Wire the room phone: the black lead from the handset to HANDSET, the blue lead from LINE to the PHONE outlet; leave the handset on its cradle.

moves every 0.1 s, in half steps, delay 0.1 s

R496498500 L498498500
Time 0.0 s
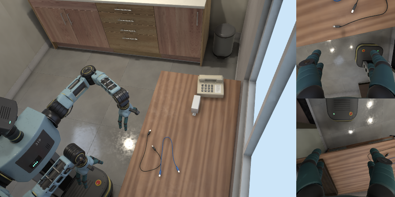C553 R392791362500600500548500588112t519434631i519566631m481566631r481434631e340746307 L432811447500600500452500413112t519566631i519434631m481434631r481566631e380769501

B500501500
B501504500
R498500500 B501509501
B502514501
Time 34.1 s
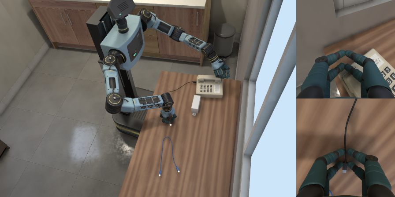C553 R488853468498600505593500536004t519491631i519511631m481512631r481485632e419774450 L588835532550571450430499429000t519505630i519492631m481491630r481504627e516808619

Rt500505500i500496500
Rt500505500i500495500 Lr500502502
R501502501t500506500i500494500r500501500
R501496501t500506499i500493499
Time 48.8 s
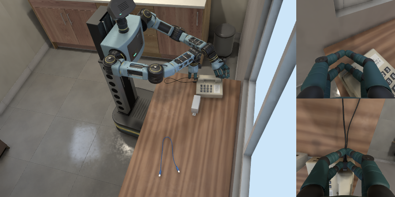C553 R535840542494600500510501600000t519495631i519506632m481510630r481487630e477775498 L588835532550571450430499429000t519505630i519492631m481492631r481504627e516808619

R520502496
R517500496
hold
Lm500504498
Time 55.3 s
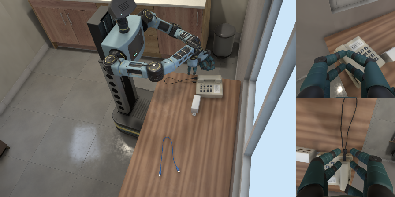C553 R533826542494600500510501599020t519482631i519518631m481518631r481481631e476767495 L565824542550571450430500429000t519506629i519494628m481495628r481507628e511814636

Lt500488494i500518489m500518489r500483490
Lt500495498i500509495m500508496r500492496
Lt500501501i500499500m500499501r500502501
Lt500503501i500497501m500496501r500504501
Lm500497501r500503501 B502497503
B509488512
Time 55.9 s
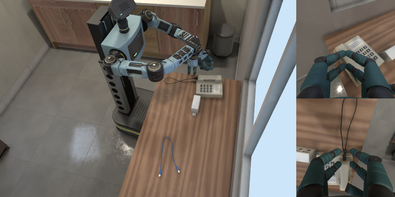C553 R533826542494600500510501599020t519482631i519518631m481518631r481481631e476767495 L564824543550571450430500429000t519507629i519493628m481494629r481508628e511814636

L499500499t500492497i500511495m500511495r500488495 B519475525
Lt500482491i500524485m500525485r500475486 B527466535
Lt500478487i500530478m500530478r500470479 B529463538
Lt500485491i500522485m500522485r500478486 B525468532
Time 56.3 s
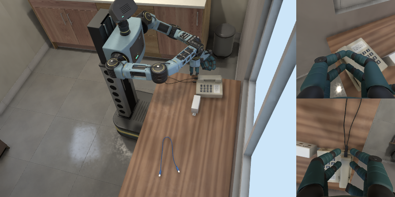C553 R537825540494600499505501600020t519482631i519518631m481518631r481481631e484767488 L567824542553571453433500426000t519507629i519495628m481494628r481507628e510814631

Lt500492495i500513492m500513492r500487493 B516479521
Lt500499499i500504498m500504498r500497498
Lt500503501i500497501m500497501r500504501
Lt500503501i500497501m500497501
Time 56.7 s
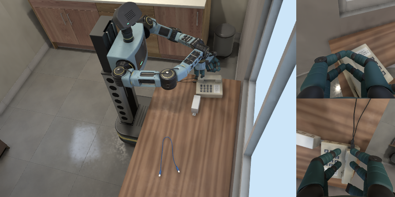C553 R544826534494600499497501600020t519482631i519518631m481518631r481481631e493767481 L574824538556571458440500420000t519506628i519495628m481495628r481506628e509814625

Lt500502501i500497501r500503501
Lt500493497i500509496m500509496r500491496
Lt500483491i500523486m500523486r500477486
Lt500479487i500530479m500530479r500470479
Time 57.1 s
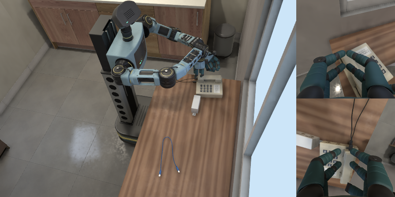C553 R543826535494600499497501600020t519482631i519518631m481518631r481481631e492767481 L574824540556571457439500421000t519508629i519493628m481493628r481508628e509814626

Lt500485491i500523485m500522485r500477486
Lt500491496i500514492m500514492r500487493
Lt500498500i500504498m500504498r500496499
Lt500503502i500496502m500496502r500504502
Lt500503501
